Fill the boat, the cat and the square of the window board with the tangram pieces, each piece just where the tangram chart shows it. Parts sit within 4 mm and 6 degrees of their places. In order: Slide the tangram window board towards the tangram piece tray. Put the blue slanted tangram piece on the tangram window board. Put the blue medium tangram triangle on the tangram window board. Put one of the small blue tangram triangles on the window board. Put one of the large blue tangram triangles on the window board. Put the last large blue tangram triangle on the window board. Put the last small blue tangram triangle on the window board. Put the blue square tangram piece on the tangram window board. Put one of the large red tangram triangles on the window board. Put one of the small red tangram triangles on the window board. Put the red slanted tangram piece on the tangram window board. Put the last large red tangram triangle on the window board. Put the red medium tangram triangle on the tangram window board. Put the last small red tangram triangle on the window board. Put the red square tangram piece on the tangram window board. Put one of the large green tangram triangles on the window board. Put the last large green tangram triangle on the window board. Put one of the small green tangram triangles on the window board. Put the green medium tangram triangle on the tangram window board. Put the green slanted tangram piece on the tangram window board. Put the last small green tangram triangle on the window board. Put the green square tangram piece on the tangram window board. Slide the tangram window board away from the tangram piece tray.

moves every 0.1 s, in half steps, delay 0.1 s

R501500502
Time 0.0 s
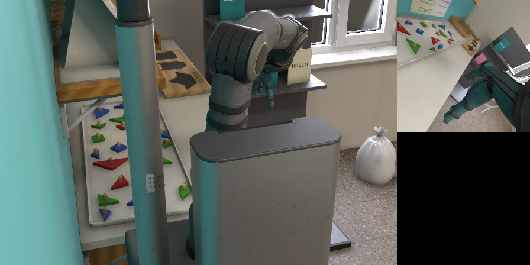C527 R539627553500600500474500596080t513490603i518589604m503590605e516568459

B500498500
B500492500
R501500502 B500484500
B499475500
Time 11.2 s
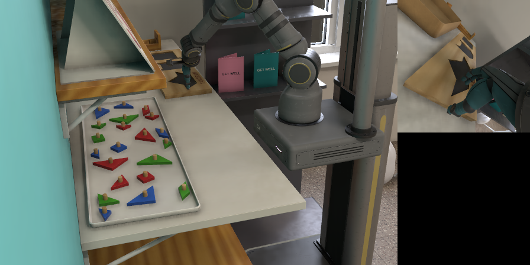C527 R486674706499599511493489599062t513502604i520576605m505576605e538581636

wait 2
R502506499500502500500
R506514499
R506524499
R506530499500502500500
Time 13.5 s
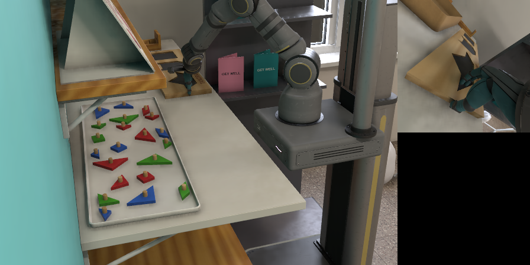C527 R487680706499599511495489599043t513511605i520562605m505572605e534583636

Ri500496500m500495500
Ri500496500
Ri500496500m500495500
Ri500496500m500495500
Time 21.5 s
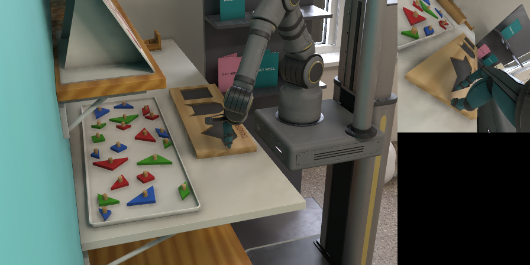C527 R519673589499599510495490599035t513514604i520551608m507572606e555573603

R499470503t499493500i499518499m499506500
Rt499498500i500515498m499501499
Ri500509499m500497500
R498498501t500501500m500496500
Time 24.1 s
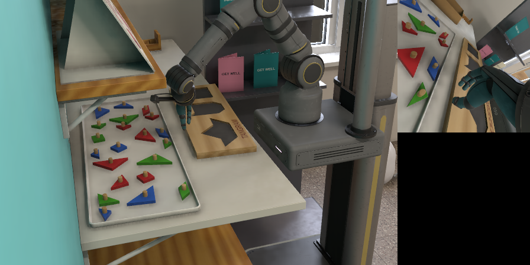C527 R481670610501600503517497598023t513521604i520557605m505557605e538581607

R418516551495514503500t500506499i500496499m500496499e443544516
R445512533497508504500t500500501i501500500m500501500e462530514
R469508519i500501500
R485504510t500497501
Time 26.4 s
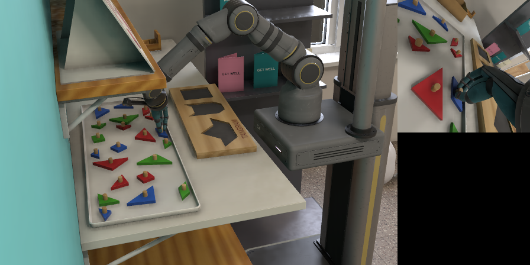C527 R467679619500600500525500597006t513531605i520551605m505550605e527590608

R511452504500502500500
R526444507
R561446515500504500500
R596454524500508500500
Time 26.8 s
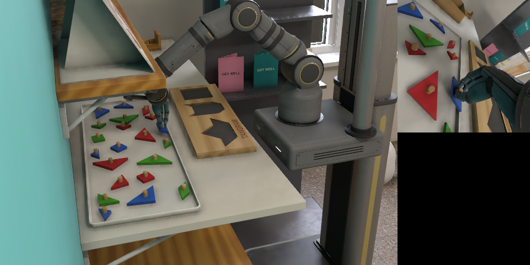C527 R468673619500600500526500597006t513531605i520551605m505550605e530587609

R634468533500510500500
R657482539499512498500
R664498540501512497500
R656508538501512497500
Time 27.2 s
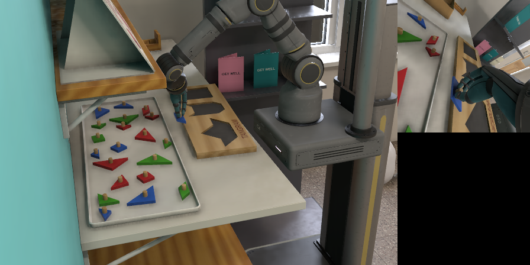C527 R485668624499600500530501596006t513531605i520551605m505550605e543576612

R628514531501510497500
R599516525
R563512516499506498500
R538508510
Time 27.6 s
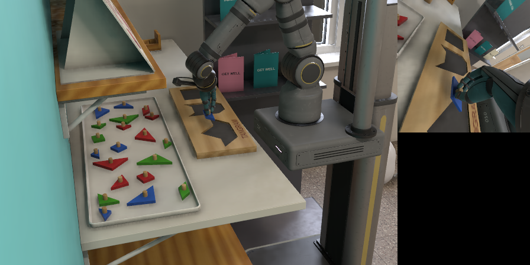C527 R506669629499600500535500594006t513531605i520551605m505550605e557570616

hold
hold
hold
hold
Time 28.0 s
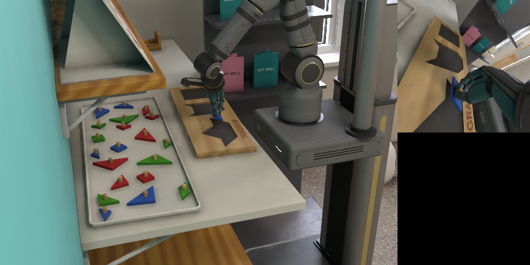C527 R511670630500600500536500593006t513531605i520551605m505550605e560569617

hold
R499504498500494500500
R500510496498490501500
R500518496
R501522497
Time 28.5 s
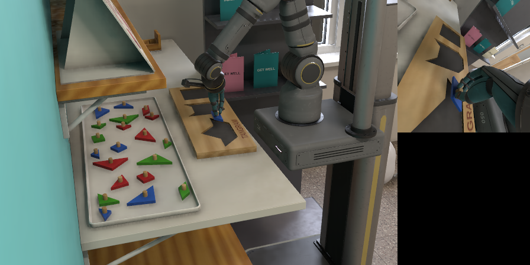C527 R511671629500600499533501594006t513531605i520551605m505550605e560569617

R497524499
R498522501
R498518501
R498514501
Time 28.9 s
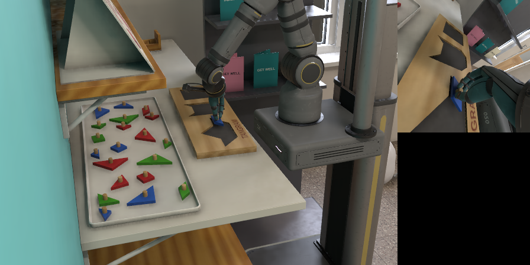C527 R511674629500600499532501595006t513531605i520551605m505550605e558570616

R497510504500498500500
R496508506
R495504507
R495502507
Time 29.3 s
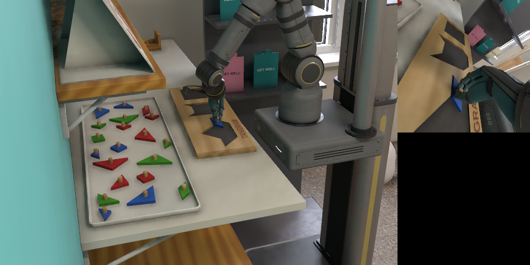C527 R511676630500600499531501595006t513531605i520551605m505550605e556570616

hold
hold
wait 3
R500502500t500501500i500499500m500499500
Rt500501500i500499500m500499500
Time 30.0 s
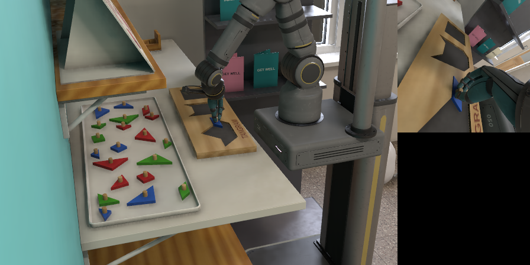C527 R510676630500600499531501595006t513531605i520551605m505550605e556570616

Rt500499500i500501500m500501500
Rt500498500i500502500m500502500
Rt500497500i500503500m500503500
R498498501t500497500i500504500m500504500
R498486501t500492500i500506500m500506500
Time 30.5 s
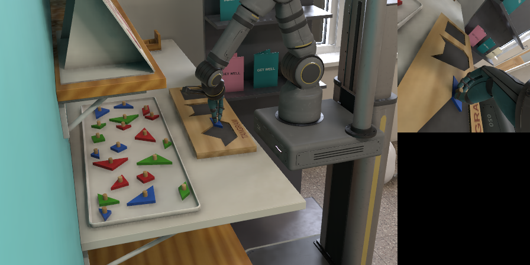C527 R511677630500600499531501595011t512529605i520553605m505552605e555570616

R496474502i500504500
R490460507500496500500i500501500
R476454514500492500500
R442456532500482500500
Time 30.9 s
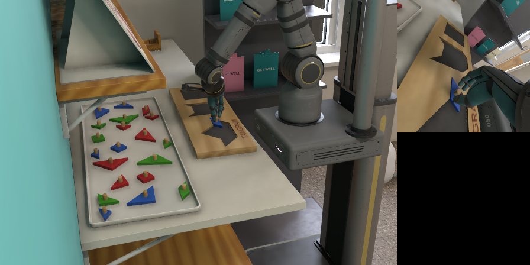C527 R510674631500600499531501595022t512522605i520558605m505557605e558570616

R409462551500472500500
R373474573501462502500
R349482587503456501500
R335490595503452501500
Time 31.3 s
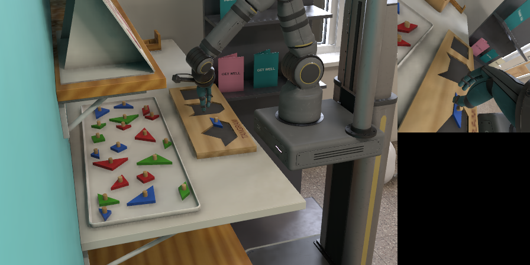C527 R499667636500600498519502598023t512522605i520557605m505557605e556570617

R329496601503448501500
R327498602503446501500e408550531
R327500602501446502500
R326504600502446504500
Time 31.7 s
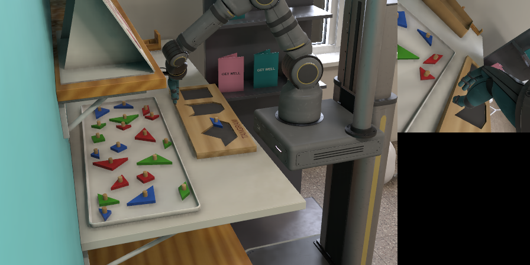C527 R474666651501600499494501600023t512522605i520557605m505557605e543576619

R328508599502448504500
R337518595502450504500
R352524585502454504500
R381530571501462502500
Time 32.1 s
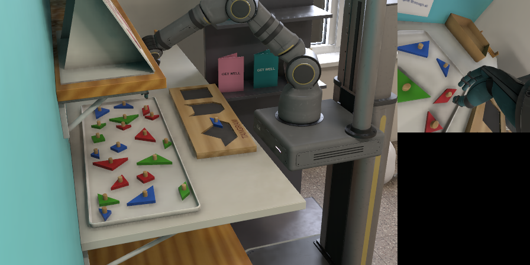C527 R448667665501600500467501594023t512522605i520557605m505557605e529587627

R408530553501472502500
R441524535499482503500
R466518521
R483510511500494504500
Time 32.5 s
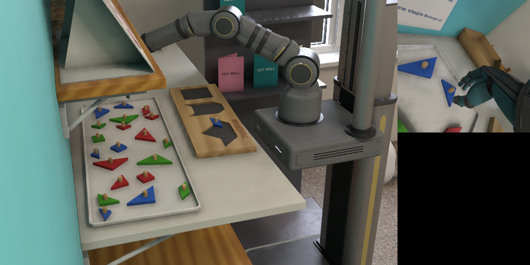C527 R432671675501600500452501587023t512522605i520557605m505557605e519601635

hold
R496500500501498502500
hold
hold
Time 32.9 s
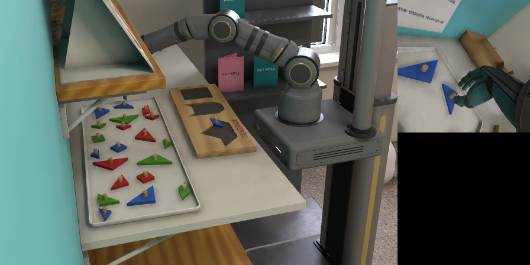C527 R430673676500600500449500586023t512522605i520557605m505557605e519604636

R500500500
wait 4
R502500499
hold
hold
hold
R502512499t500505500i500498500m500497500
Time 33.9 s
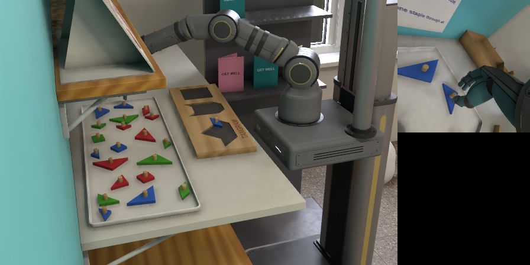C527 R430673676500600500449500586023t512522605i520557605m505557605e519603636

R504526498t500508500i500495500m500495500
R504534498m500495500
R502534499t500507499i500495500m500495500
R500524500t500506500i500495500m500495500
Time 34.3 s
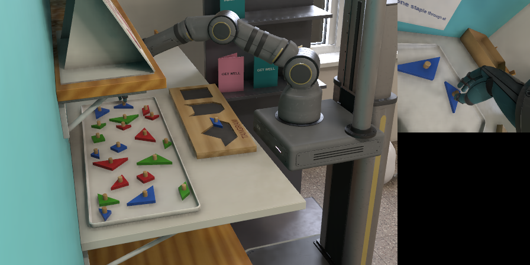C527 R430676676500600500449500586011t512528605i520553605m505553605e518604636

R500516500t500506500i500495500m500495500
R500506500t500499500i500498500
Rt501502498m500499499
hold
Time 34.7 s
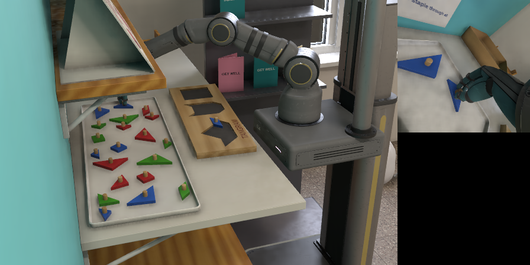C527 R430679676500600500449500586006t513530605i520549606m505549606e518605636

hold
hold
hold
R500486500
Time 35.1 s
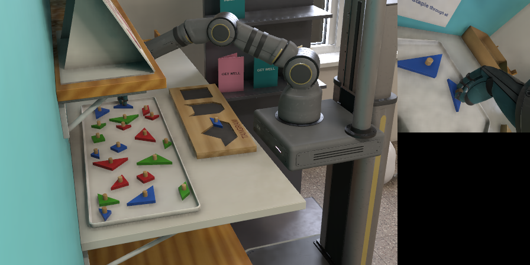C527 R430679676500600500449500586006t513530604i520550606m505549605e518605636

R502470499
R508452494500502500500
R521444483500504500500
R547446459499510498500
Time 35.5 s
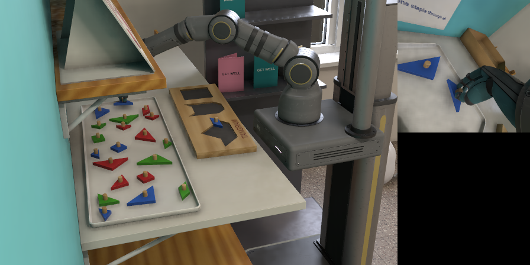C527 R431675675500600500450500586006t513531604i520550606m505549605e518604636

R575454435499514498500
R605466409499520498500e568398443
R626478392502524499500e580400437
R637488385502526499500
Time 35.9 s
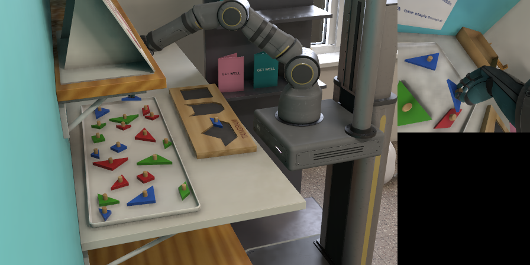C527 R444667664499600500457500591006t513531604i520550606m505549605e528588627

R644494379501528497500
R646498378499528498500
R646500378499528498500
R646500378499528498500
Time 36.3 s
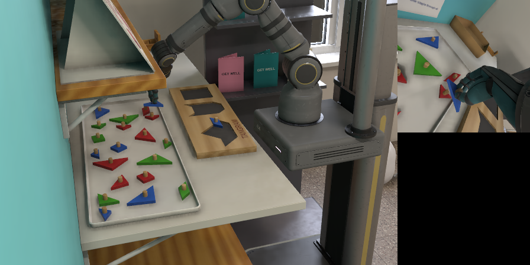C527 R463667647499600500469499595006t513531604i520550606m505549605e538579620

R646502378499528498500
R646502378499528498500
R644504379501528497500
R636508385501526497500
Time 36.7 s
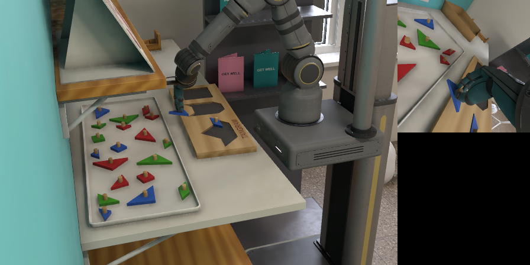C527 R485667629499600500483500598006t513531604i520550606m505549605e552572616

R623512396500524496500
R599514416498520496500
R576516437499516498500
R550512460499512498500
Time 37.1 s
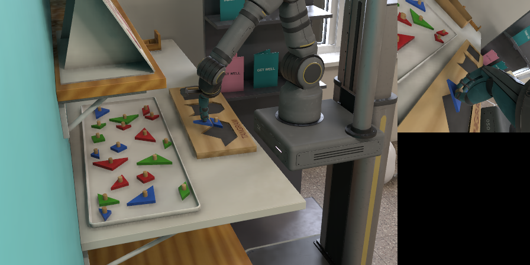C527 R505669612499600500496500600006t513531604i520550606m505549605e560569614

R529508477
R514504489
hold
hold
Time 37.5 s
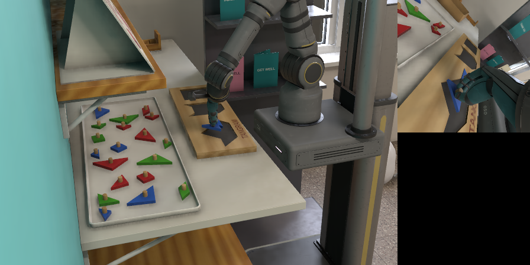C527 R508670609500600500499500600006t513531604i520550606m505549605e560569613

hold
R498500501
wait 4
R498500501
hold
hold
R497504499507496501500
R497510499514494502500
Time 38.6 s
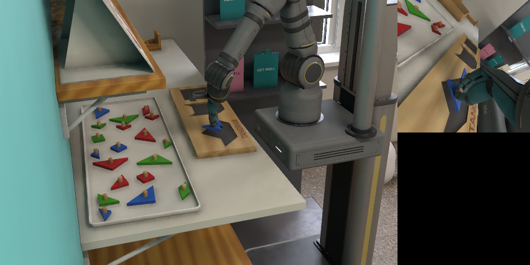C527 R508670609500600500499500600006t513531604i520550606m505549605e560569613

R496518497514494502500
R497524499
R497524499
R498522501
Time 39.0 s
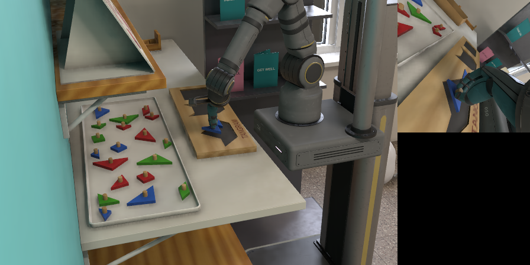C527 R508672609499600506496494600006t513531604i520550606m505549605e557571611

R498518501
R498514501
R496510502
R496508500
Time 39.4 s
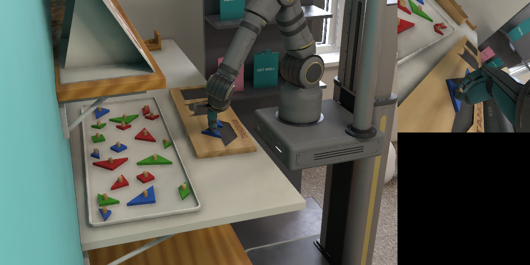C527 R508675609499600507496493600006t513531604i520550606m505549605e555572609

R494504501
hold
R496502500
hold
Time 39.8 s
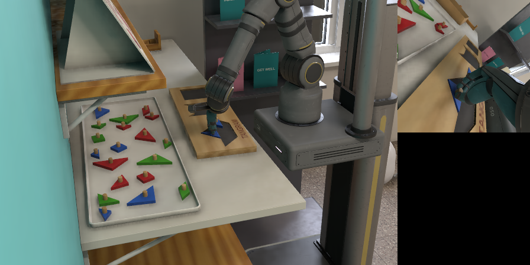C527 R507676609499600507496493600006t513531604i520550606m505549605e554572609

hold
hold
hold
Rt500501500
Rt500499500i500501500
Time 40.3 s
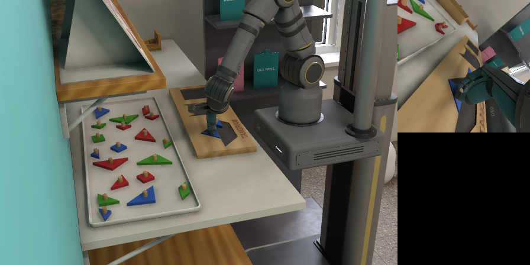C527 R507676609499600507496493600006t513531604i520550606m505549605e554572608

R498502501m500501500
Rt500498500i500502500m500502500
R498500501t500498500i500503500m500503500
R498496501t500497500i500504500m500503500
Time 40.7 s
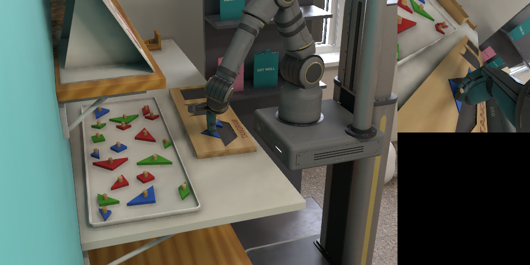C527 R507677609499600507496493600009t513529604i520551606m505551605e554572608

R498486501t500494500i500506500m500506500
R498474501t500494500
R488462499500496500500
R472454493500488500500
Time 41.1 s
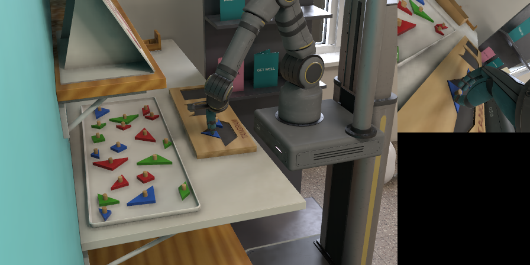C527 R507674609499600507496493600021t512523604i520557606m505557605e555571610

R439456485499472498500
R402462476498454496500
R364472468498438496500
R339482460498426496500
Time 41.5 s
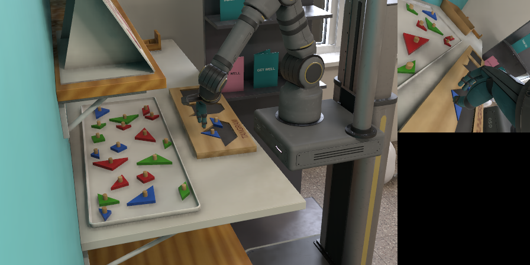C527 R498668606499600506481494598022t512522604i520558606m505557605e556571610

R323490457498418496500
R316496456496414497500
R314498455496412497500
R314500455495412498500e417548507
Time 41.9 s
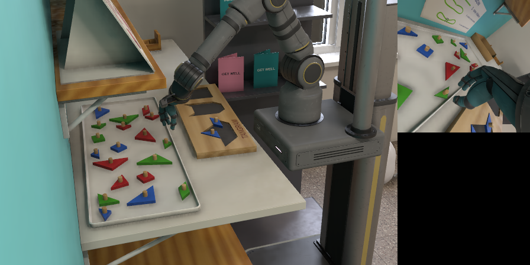C527 R472666599500600504443497582023t512522604i520558606m505557605e547575608

R314502455496412500500
R314508457496412500500
R324516458494418501500
R339524462495424503500
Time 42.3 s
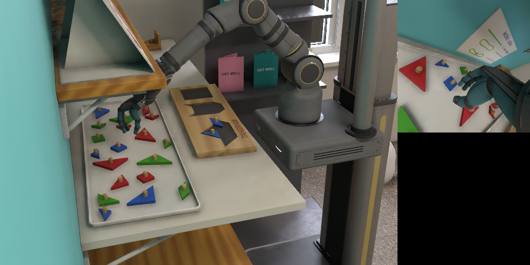C527 R444667592501600503412500548023t512522604i520558606m505557605e534583609

R371528472495438503500
R401528479495454504500
R435522489497470504500
R462516494497482504500
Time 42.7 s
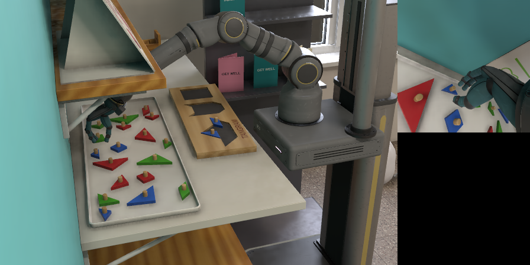C527 R424671587501600501402500518023t512522604i520558606m505557605e520598612

hold
R491504500498496501500
hold
hold
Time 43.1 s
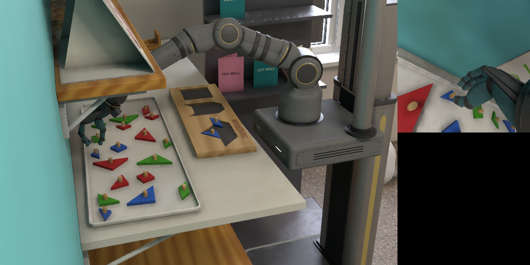C527 R420673587500600500401500513023t512522604i520558606m505557605e517603613

R500500500
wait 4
R502498499
hold
hold
hold
